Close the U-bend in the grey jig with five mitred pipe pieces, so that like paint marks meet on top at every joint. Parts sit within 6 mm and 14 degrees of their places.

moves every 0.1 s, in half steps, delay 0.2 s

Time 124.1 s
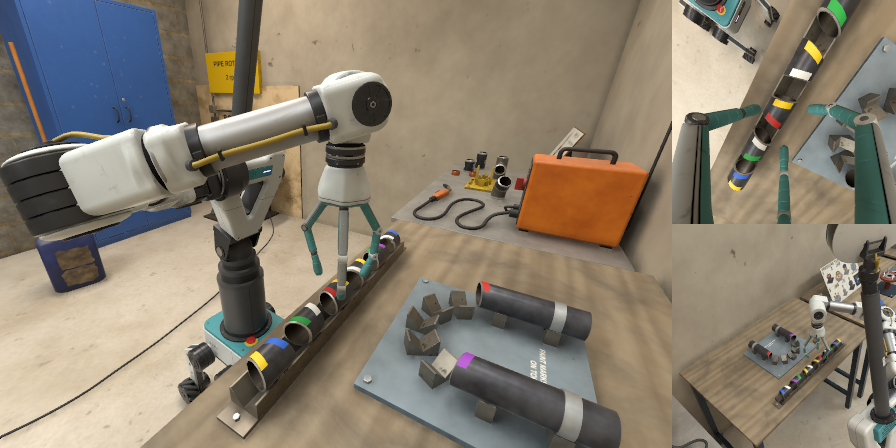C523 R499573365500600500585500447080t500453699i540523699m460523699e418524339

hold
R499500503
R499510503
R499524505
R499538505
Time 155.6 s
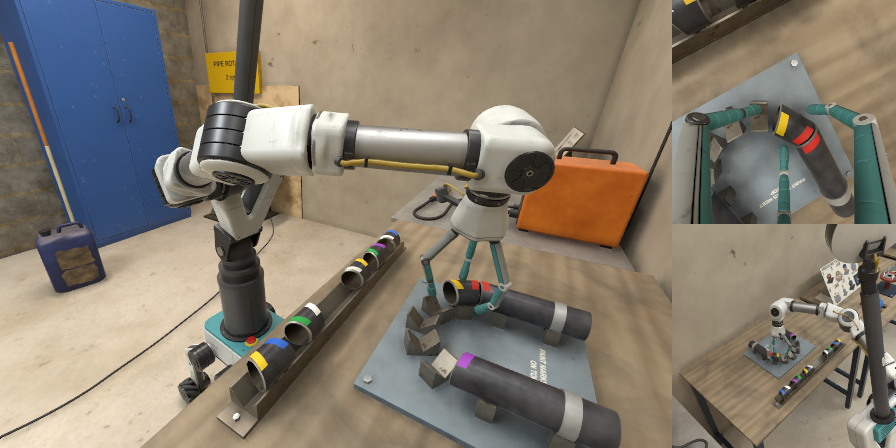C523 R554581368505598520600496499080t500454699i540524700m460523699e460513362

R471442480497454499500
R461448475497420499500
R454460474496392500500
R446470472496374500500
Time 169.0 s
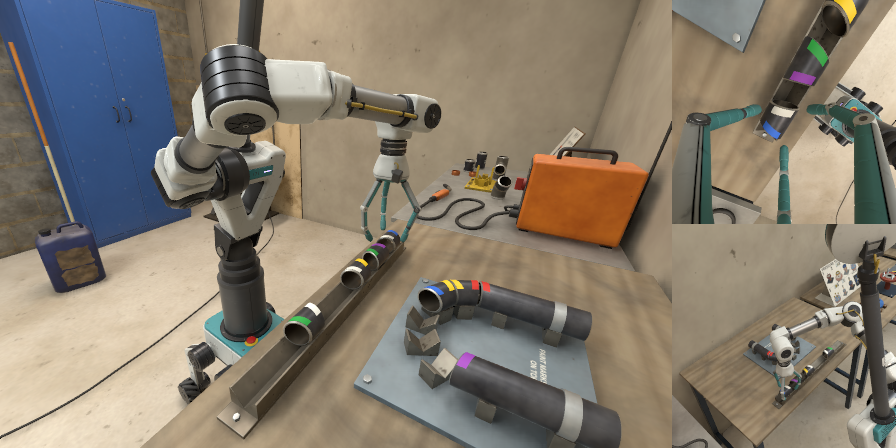C523 R529581427500600500415500553074t500456699i537522699m463521699e460498371

Rt500503500i496497500m504498500
Rt500506498i492495498m508495498
R498502504t500511497i488493497m512492497
Rt500513497i487492496m514492496
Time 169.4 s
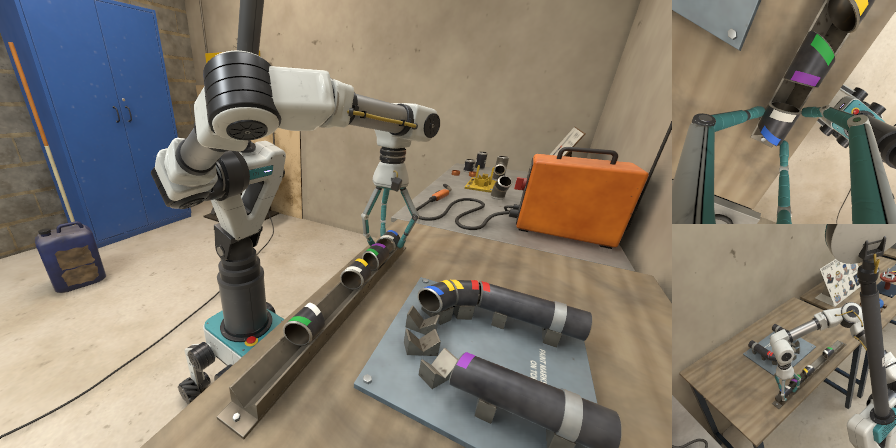C523 R529584427500600499415501553063t500460700i532518700m469519700e460499371

Rt500518497i487491497m514491497
Rt500519497i492490498m509490498
Rt500517498m505490499
Ri495489499m503489499
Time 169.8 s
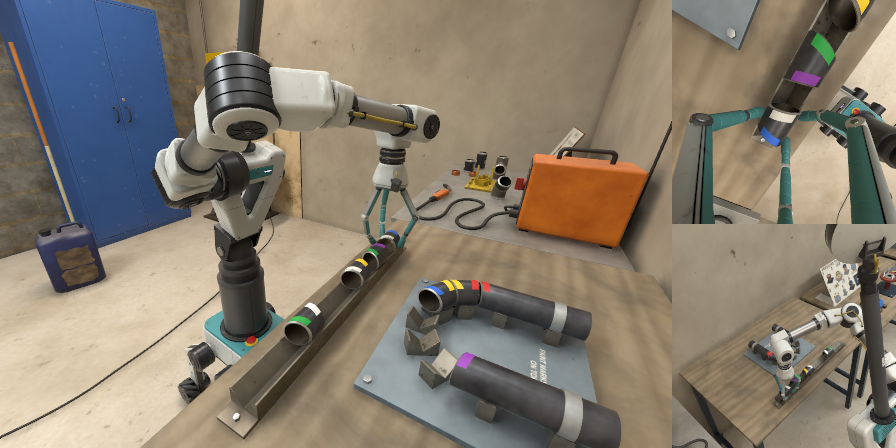C523 R529584427500600499415501553050t500461699i523517697m478517697e461499371

R499492503
R499480503i496488498m503488498
R500454500
R500420496
R498398473500500500500t500518497i498488498m503488498
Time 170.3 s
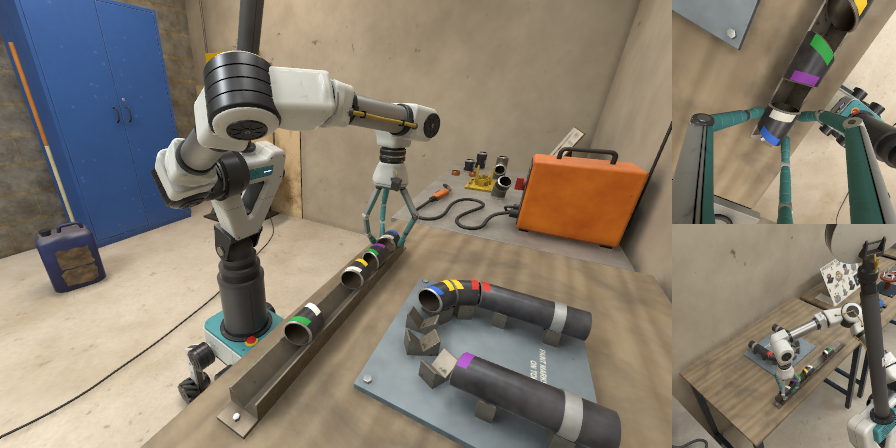C523 R529582427500600500415500553050t500460699i523516698m478516698e460498371

R497392441e458474486
R495412403e448486468
R496440374i499487498m501488498e444502454
R493468357e449518447
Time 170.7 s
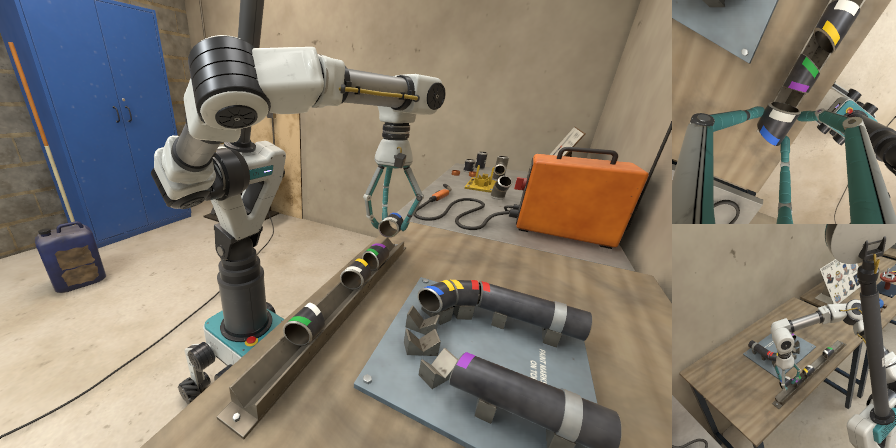C523 R529566419500600500415500553051t500460699i523516698m477515698e454494370

R495486349500500500500e447526443
R493494347e454530448
R493498347e457530453
R495500349e465534458
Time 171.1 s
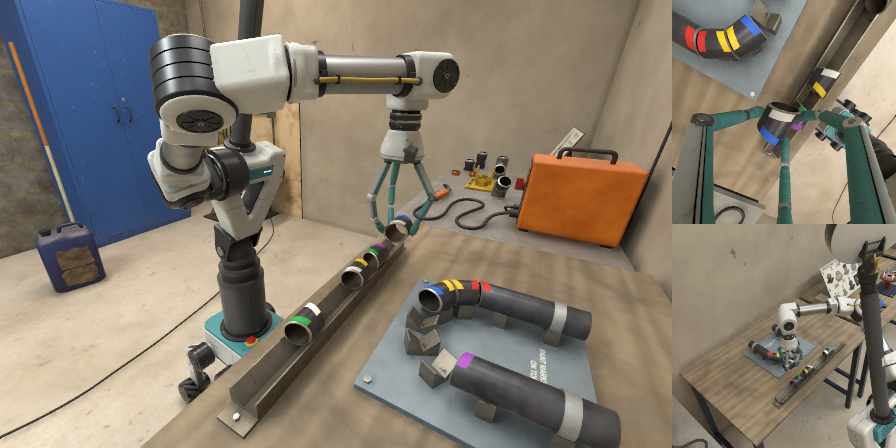C523 R528563395500600501415500553051t500460699i523515698m477515698e445497361

R497504352e469530465
R500514369
R504526395
R506528429i490493497m510492497
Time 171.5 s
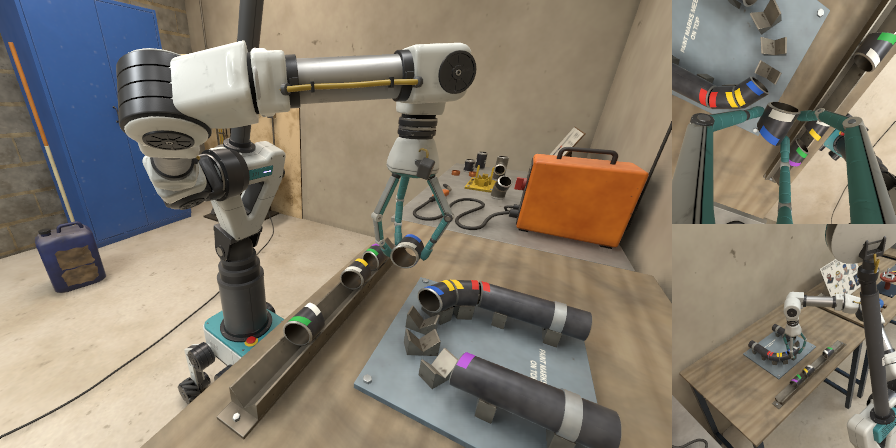C523 R527564370500600501415500553051t500460699i523515698m477515698e440501355

R507522461
R505514485
R503504498t500516497i492489497m508489497
hold
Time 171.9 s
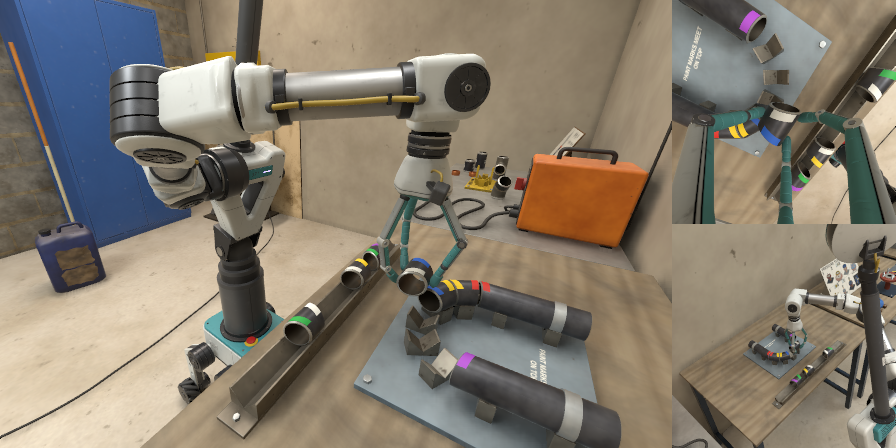C523 R528569361500600500415500553049t500462699i521517698m479517698e439505353

hold
hold
R505510501i494488497m507488497
R511524498497500499500
R516540495496500500500
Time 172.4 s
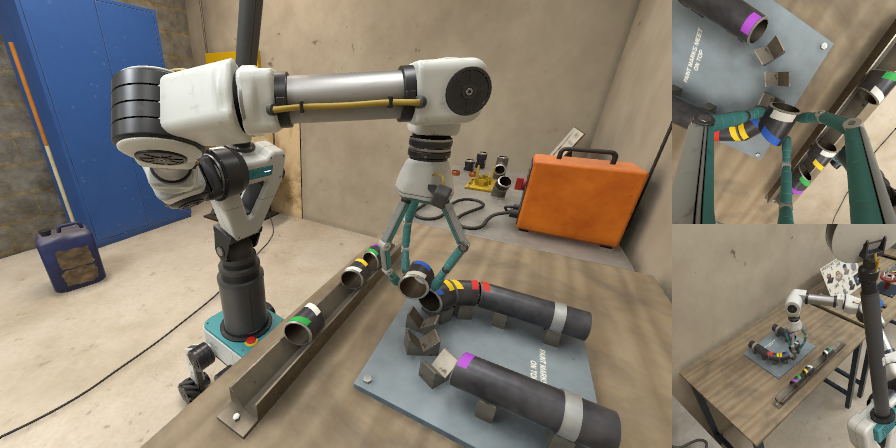C523 R529569361500600500415500553049t500462699i521517698m479517698e440505353

R516548492
R515548493
R513542494
R510534497
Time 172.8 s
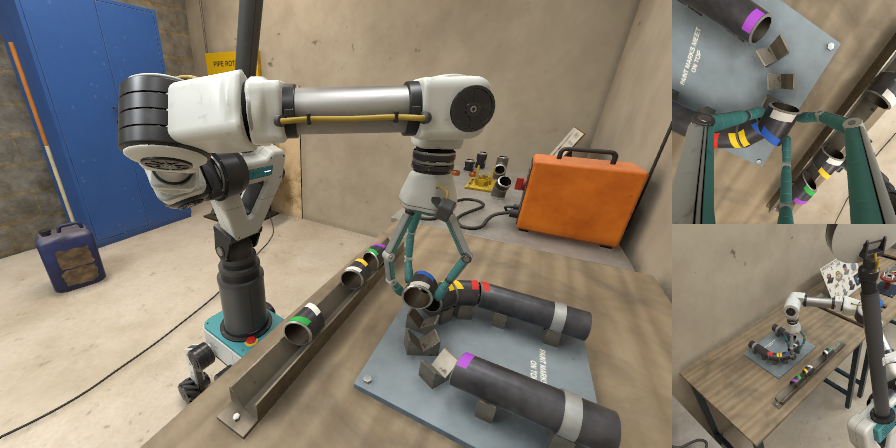C523 R531576359500600498415501553049t500461699i521517698m479517698e442508353

R506526499t500513498i495491498m505491498
R503516501t500504499i498497499m502497499
Rt500499500i501500500m499500500
R499502503t500499500i501500500m499500500
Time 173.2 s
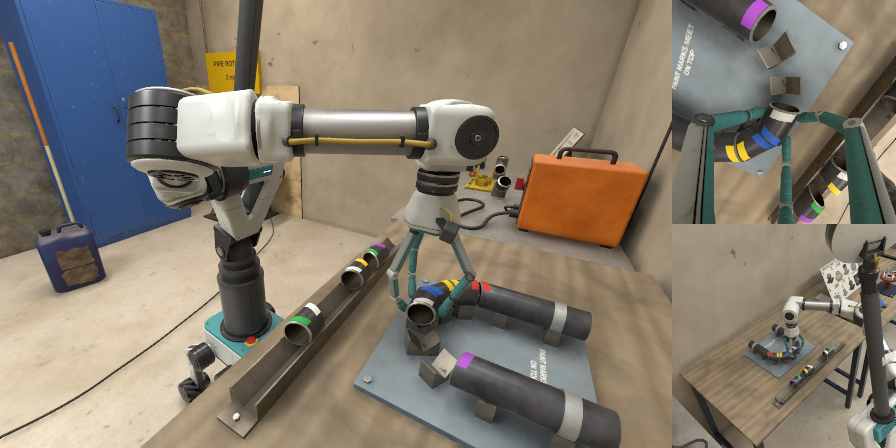C523 R533582358500600498415501553049t500461699i521517698m479517698e443510352

Rt500498500i502500500m498500500
Rt500498500i502500500m498501500
Rt500494500i508502500m492503500
Rt500490500i519507501m481507501
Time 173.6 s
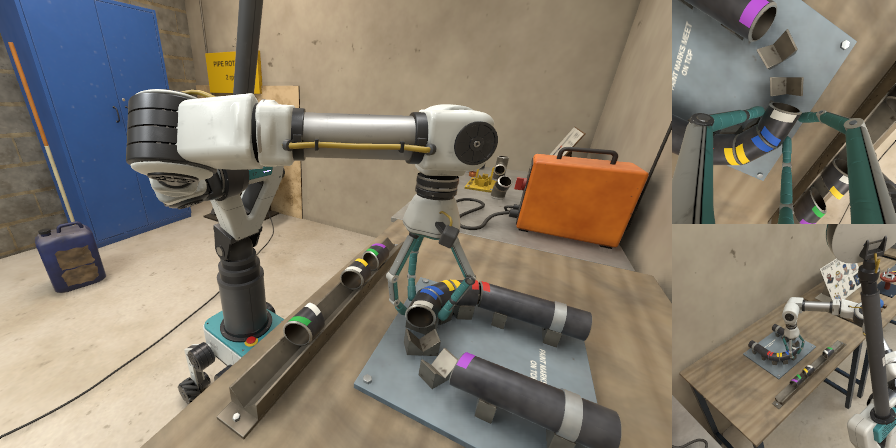C523 R533582358500600498415501553054t500459699i523519698m477519698e443511352

Rt500493500i521507501m483505501
Rt500498500i512504501m490502501
R499494503t500503500i502500500
R499482503i497498500
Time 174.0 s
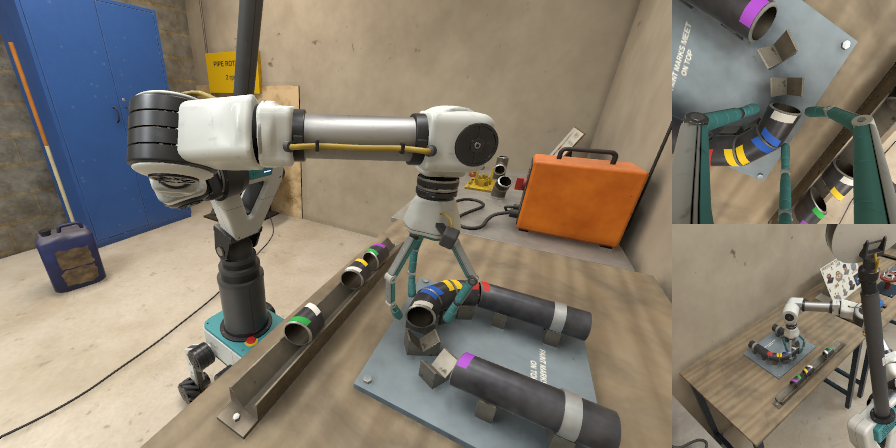C523 R533583358500600498415501553085t500450699i543525699m459524699e443511352

R495466503
R480436503i499499500
R458416497e466464502
R417416490
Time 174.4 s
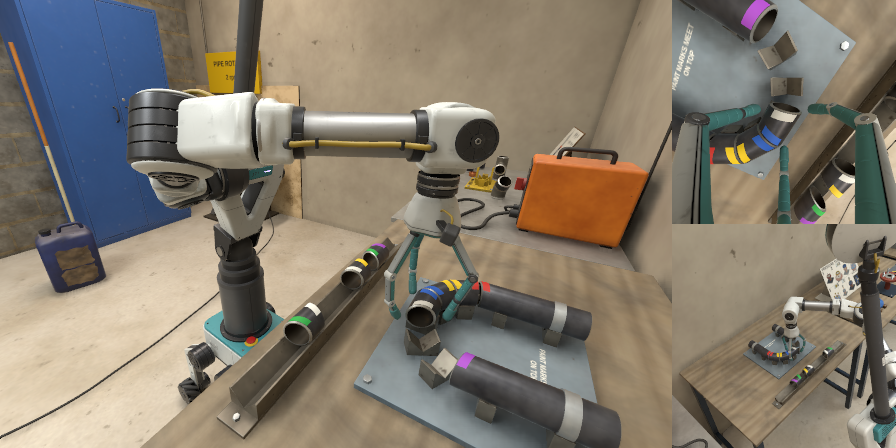C523 R532580358500600498415501553081t500453699i541524699m459524699e443509352

R377436483
R351462478503500501500
R337482475
R336496476
